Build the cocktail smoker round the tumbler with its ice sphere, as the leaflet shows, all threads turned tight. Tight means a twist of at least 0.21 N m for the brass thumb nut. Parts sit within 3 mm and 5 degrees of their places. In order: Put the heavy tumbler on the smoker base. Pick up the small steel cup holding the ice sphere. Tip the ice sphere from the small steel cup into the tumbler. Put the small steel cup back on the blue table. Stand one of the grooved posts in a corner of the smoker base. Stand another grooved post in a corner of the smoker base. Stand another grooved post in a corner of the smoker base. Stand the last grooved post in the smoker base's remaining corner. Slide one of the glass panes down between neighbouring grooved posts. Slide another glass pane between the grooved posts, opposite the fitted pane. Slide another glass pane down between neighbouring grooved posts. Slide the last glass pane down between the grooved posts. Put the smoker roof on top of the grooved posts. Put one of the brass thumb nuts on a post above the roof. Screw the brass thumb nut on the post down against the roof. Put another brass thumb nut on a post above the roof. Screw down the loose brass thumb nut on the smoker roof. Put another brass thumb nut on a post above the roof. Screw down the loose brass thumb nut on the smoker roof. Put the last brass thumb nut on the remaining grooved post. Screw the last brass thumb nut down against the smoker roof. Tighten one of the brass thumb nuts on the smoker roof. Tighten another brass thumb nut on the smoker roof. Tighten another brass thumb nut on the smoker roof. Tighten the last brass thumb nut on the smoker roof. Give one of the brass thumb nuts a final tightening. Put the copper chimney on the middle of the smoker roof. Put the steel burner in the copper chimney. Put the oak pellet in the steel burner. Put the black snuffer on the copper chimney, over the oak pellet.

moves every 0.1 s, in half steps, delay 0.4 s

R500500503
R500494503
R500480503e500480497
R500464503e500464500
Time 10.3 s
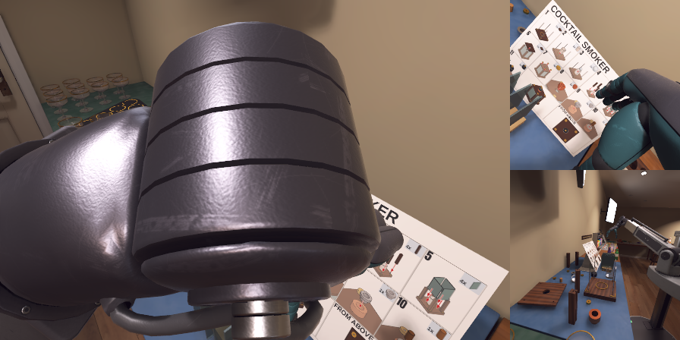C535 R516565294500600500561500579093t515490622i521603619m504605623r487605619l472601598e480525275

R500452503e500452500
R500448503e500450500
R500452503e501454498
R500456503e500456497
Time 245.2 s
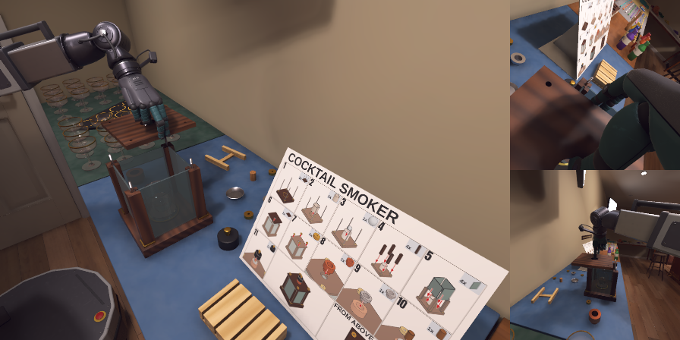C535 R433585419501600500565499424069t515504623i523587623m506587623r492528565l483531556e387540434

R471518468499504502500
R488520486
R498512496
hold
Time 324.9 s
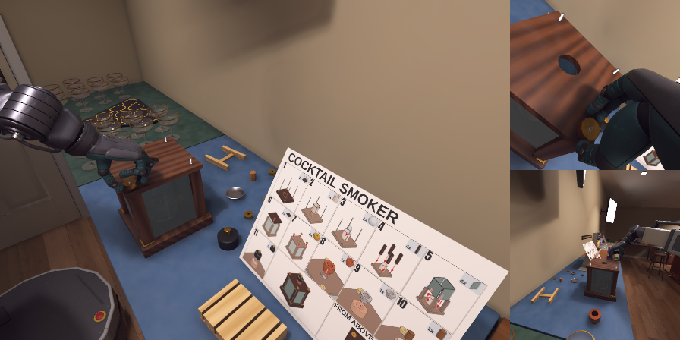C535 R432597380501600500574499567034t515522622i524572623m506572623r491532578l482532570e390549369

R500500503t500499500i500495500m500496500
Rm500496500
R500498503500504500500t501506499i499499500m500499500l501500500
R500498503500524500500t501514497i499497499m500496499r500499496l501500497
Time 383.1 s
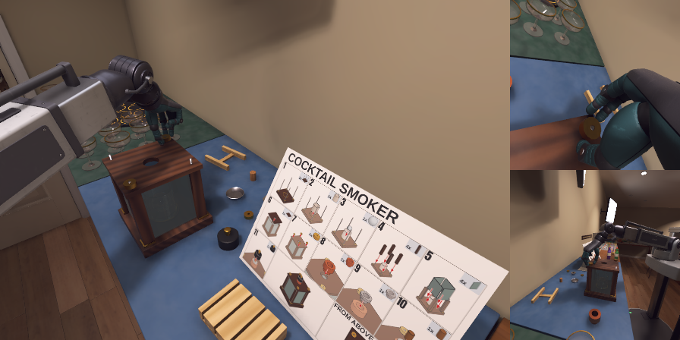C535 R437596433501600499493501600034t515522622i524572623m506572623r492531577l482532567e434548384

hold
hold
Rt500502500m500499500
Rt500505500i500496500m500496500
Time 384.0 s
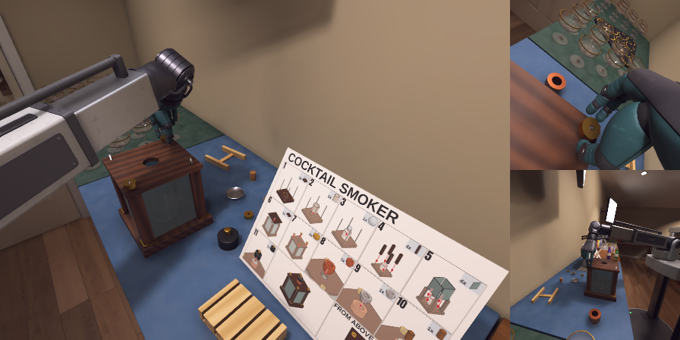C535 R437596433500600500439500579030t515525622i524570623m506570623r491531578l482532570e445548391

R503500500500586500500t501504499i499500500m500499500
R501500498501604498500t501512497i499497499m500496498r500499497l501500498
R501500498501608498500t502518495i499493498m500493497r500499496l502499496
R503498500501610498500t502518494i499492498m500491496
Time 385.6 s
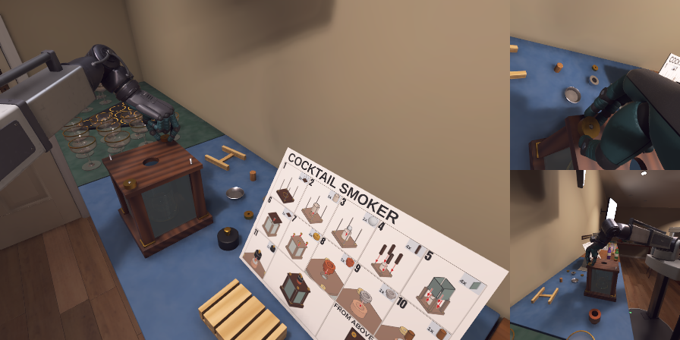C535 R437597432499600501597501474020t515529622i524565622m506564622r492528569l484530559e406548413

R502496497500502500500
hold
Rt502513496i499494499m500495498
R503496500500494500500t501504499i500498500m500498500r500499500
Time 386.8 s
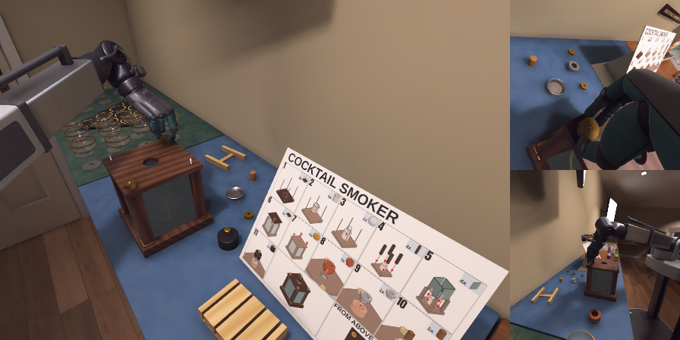C535 R437596432499600500598501482024t515526622i524566623m505565622r492528565l483531556e406548406

R503500500502392501500i500502500r499501506l500500505
R503500500502392501500i500502500m501503500l500501510
R502500501502392501500i500502500l500500505
R502500501502392501500r500501503l500500506
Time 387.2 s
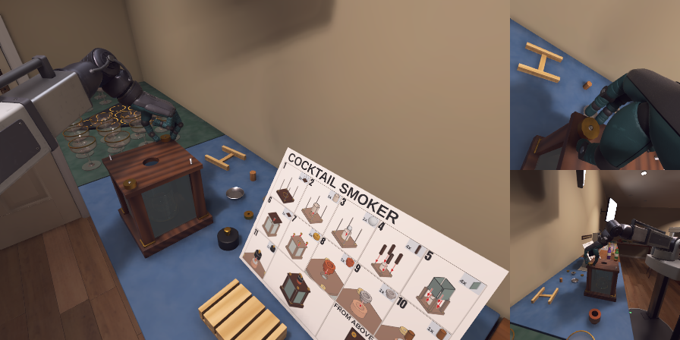C535 R437596433500600499580501559031t515523622i524569623m506568622r492528566l483531557e413548387

R503500502500392503500r500501503l500500505
R504500501500392503500r500501503
R503498500500400503500r500501503
R503498500500434503500r500501502l500501502
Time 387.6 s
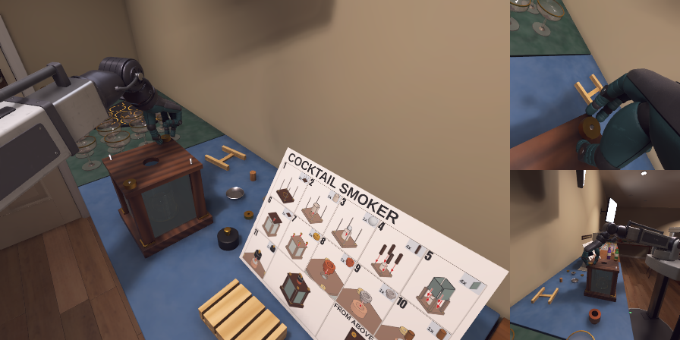C535 R437596433501600499513501599034t515523622i524571623m506572622r491530572l483531564e430548382

R502500501500476503500l500501502
Rl500501502
R503500500
Rt500501500
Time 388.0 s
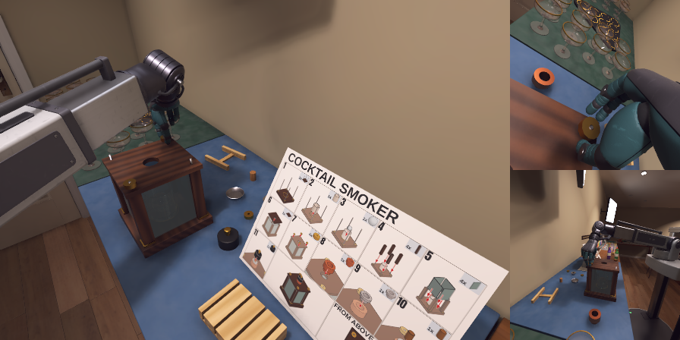C535 R437596433501600500442501582034t515523622i524572623m506572622r492531577l482531568e445548390

Rt500505500i500497500m500496500
Ri500494500
Rt500504500i500494500
Rt500499500i500497500m500496500
Ri500497500
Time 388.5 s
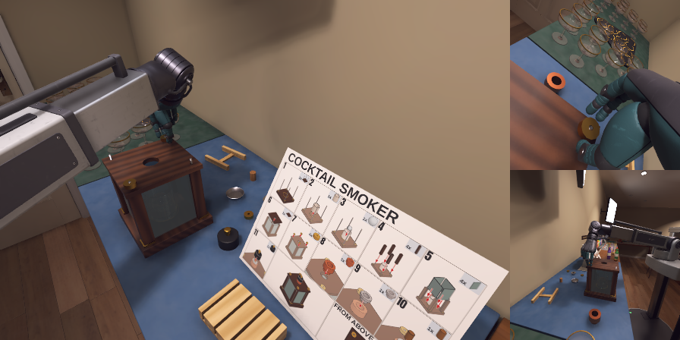C535 R437596433501600500439500579034t515523622i524572623m506572622r491532578l482532570e445548391

R502500501500508500500m500496500
R503500500500546500500t500504499i499500500m499500500
R501500498500588500500t501512497i499497499m500497499r500499496l501500498
R501500498500608500500t502518495i498494499m500495498l501499496
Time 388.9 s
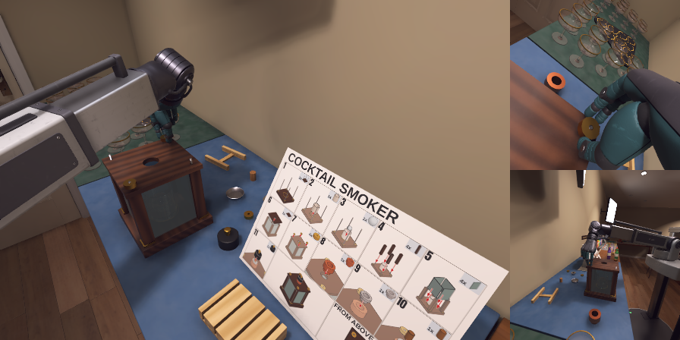C535 R437596433500600500439500579026t515526622i524566623m506567622r491532578l482532570e445548391

R501498498502608501500t502517495i499492498m500494497r500499496l502499496
R502498501503610500500i499491498m499493497r500499496l502499496
R502498501501612498500t503516495i499490497m499492497r500499496l501500496
R502498501501610498500i499491498r500499496l501499496
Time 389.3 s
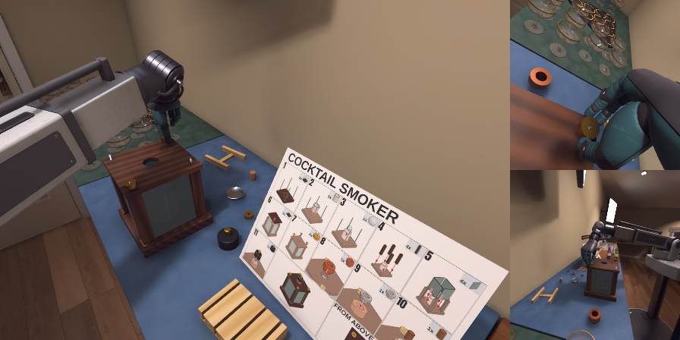C535 R437596433500600499478501598022t514528621i524565623m506565622r492531577l482532569e434548383

R503498500501608498500r500499496l501499496
R503496500500612497500r500499496l501500496
R503496500500612497500
R503498500498610499500i498491498r500499496
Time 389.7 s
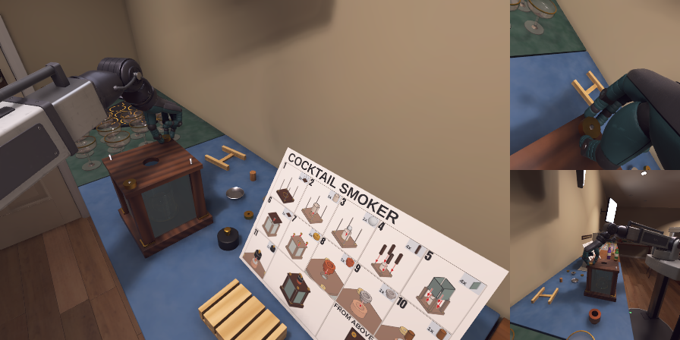C535 R437597432499600499556501583020t514529621i524564622m506564622r492530573l484531563e416549385

R501498498500610500500r500499496l500500498
R501496498498612499500
R501496498497602500500r500500496
R501496498497566500500
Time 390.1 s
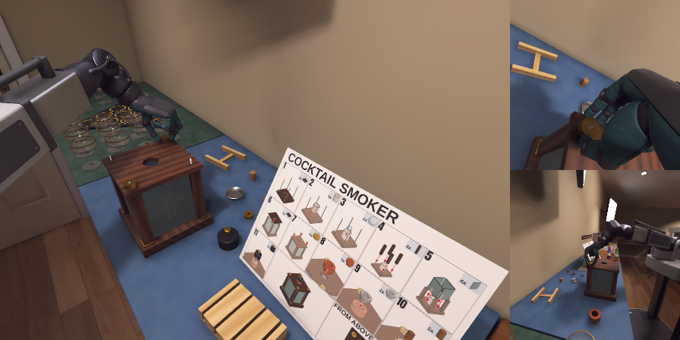C535 R437597432499600500599501515020t514529621i524564623m506564622r492529569l484530559e406548402

hold
hold
hold
R503496500500496500500t501508498i499495499m500497499
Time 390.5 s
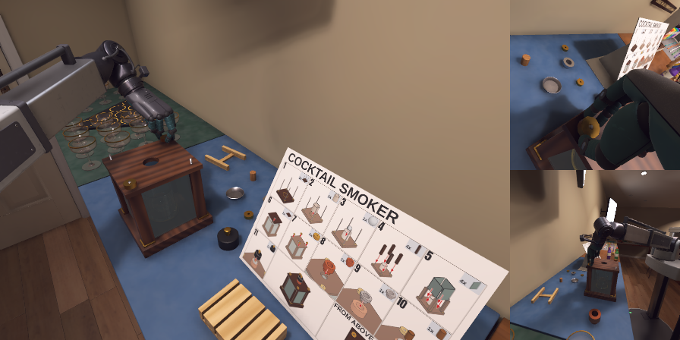C535 R437597432500600501582501443020t515529621i524564623m505563622r492528565l484530557e409548420

R503496500500484500500t499500500i500499500m500501500r500500501
R503496500500448500500t500499500i500501500r500500501
R503498500500412500500i500501500m500501500r500500499
R503500500500394500500t500500499i500501500m500501500r500500499
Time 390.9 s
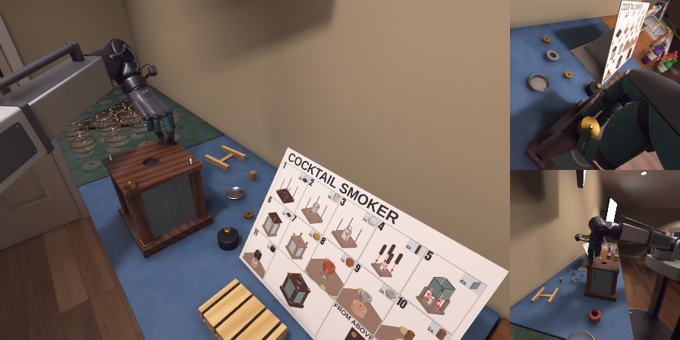C535 R437597432500600500580500440020t515529622i524564623m505563622r492528565l484530556e409548421

R503500500500390500500t500500499i500501500m500501500
R502500501500390500500t500496500i500505500m500504500r500500501
R502502501503392500500t499495500m500505500r500500503l499500505
R502502501503392500500t500497501i500505500m501505501r499502509l500499507
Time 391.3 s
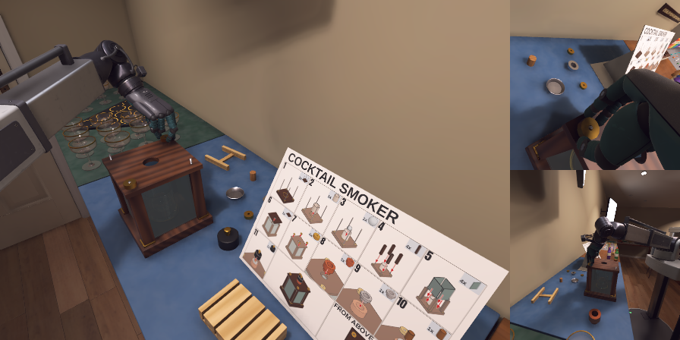C535 R437596432499600500598500482024t515527622i524566623m505565622r492528566l484530557e406548406

R503500500502392501500l499501510
R503500500502392501500l500501506
R502500501502392501500m500501500r500501503l500501504
R503500502502392501500r500501503l500501503
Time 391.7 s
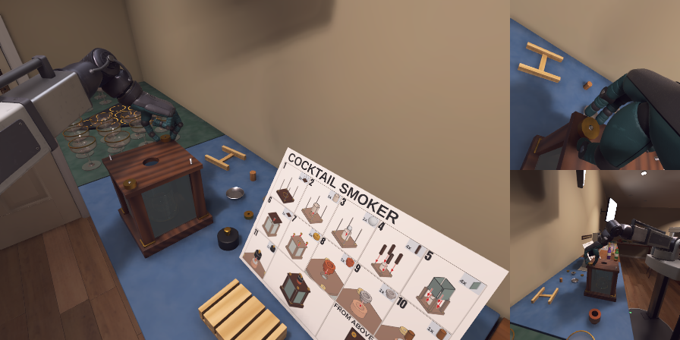C535 R437596433500600499581501559032t515523622i524570623m505569622r492528568l483530559e413548387

R504500501502392501500
R504500501500390503500l500501503
R502498501500398503500
R502498501500436503500l500501502
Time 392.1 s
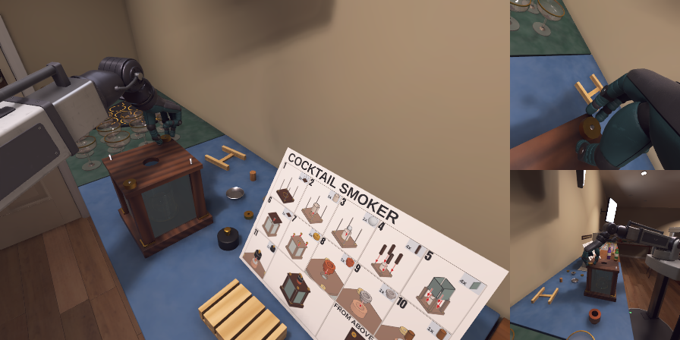C535 R437596433501600498513501599034t515523622i524572623m506571623r492530576l483531566e429548382

R503500500500476503500
hold
hold
Rt500503500i499497500m500499500
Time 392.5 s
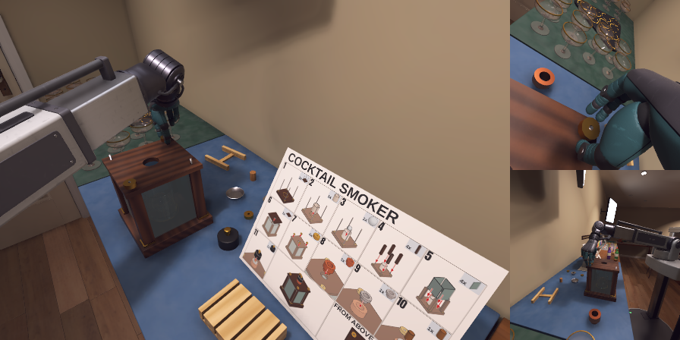C535 R437596433502600500442501582034t515523622i524572623m506572623r491531578l483532569e444548390

Rt500506500i499494500m500495500
hold
R503500500499502502500t500505500i500494500m500495500
Rt500501499i500497500m500498500
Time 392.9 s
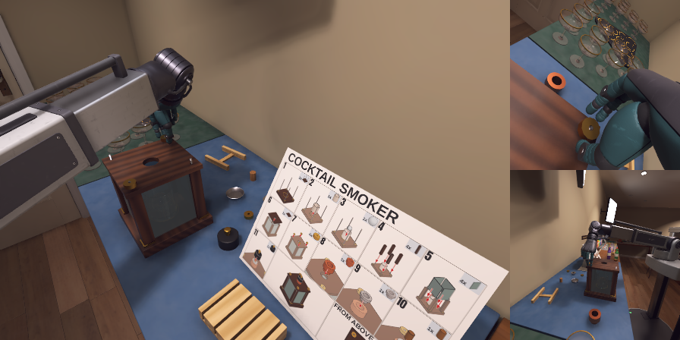C535 R437596433501600500438500579034t515523622i524572623m506572623r491531578l482532570e445548391

R502500501500508500500t500506498i500497499m500499499r500500499
R502500501500546500500t501512496i499495498m500497498r500499496l501500497
R503500500500586500500t501518494i499493498m500494497l501499496
R501500498501606498500t502518494m500494498r500499496
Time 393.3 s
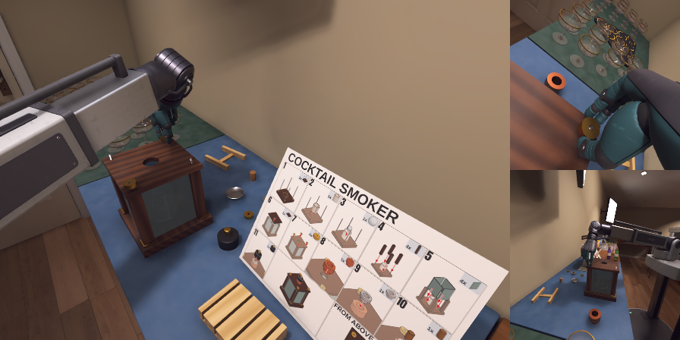C535 R437596433500600500439500579024t515527623i524566623m506566623r491531578l482532570e445548391

R502498501501610498500i499492498r500499496l501499496
R502498501503610500500t504516495i499491498m500494498r500499496l501499496
R502498501503610500500r500499496
R502498501501610498500r500499496l501500496
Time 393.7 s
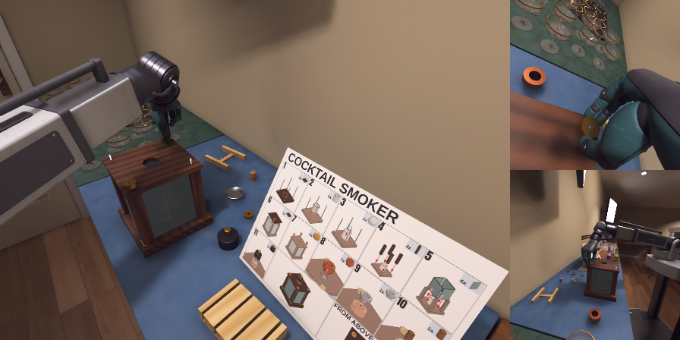C535 R437597432500600499488501599020t514529621i524565623m506565621r492530575l483531566e434548383

R502498501500612497500r500499496
R502498501500610497500
R503496500501612498500t505517494r500499496l500500497
R503496500500612500500
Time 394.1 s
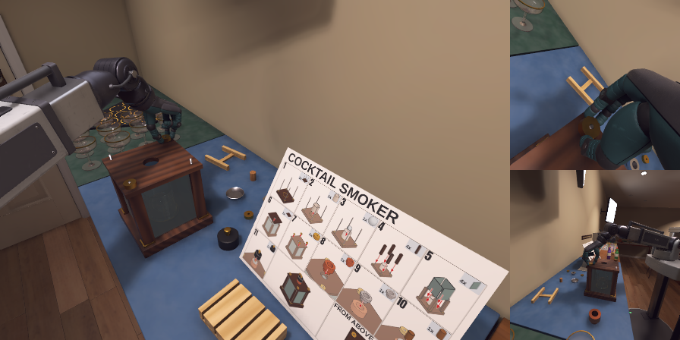C535 R437597432499600499564501577020t514529621i524564623m506564622r492529571l483530562e416549385

R503498500498612499500i498491498r500500496
R503496500498610499500
R501496498497604500500
R501496498497564500500r500500497
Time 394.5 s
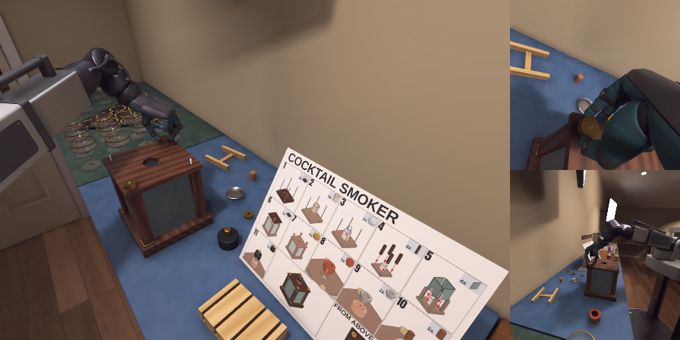C535 R437597432499600501600501505020t515529621i524565623m506564622r492528567l483531558e406548402

R503496500497524500500
hold
R503496500500502500500
hold
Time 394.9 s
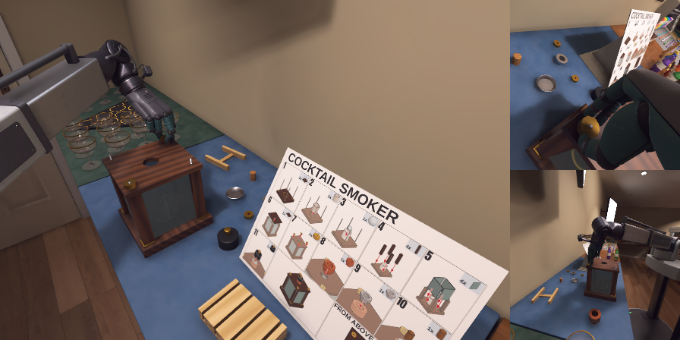C535 R437597432500600501581500441020t516529622i524565623m506564621r492528565l483531557e408548420

hold
R503496500500494500500t503512496i499493498m499496498
R503496500500482500500t501504499i500498500m500499500r500500499
R503496500500448500500t500499500i500501500m500501500r500500501l501500500
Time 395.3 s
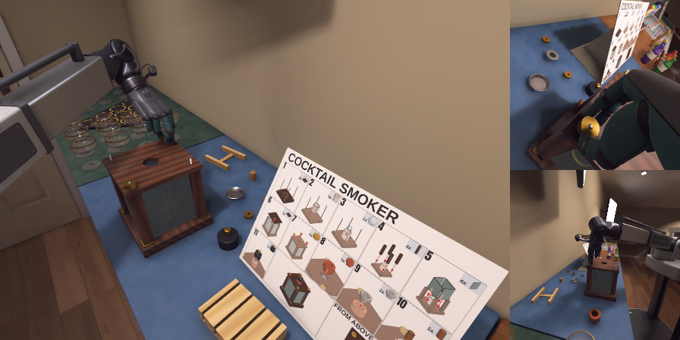C535 R437597432500600500579500439020t515529622i524565623m506564621r492528564l483531556e409548421

R503498500500412500500r499500500l500500499
R503500500500396500500i500501500m500501500r500500499l499500500
R503500500500392500500t499500500i500501500m500501500r500500499l500500501
R503500502500392500500t499497500i500503500m500503500l500500501
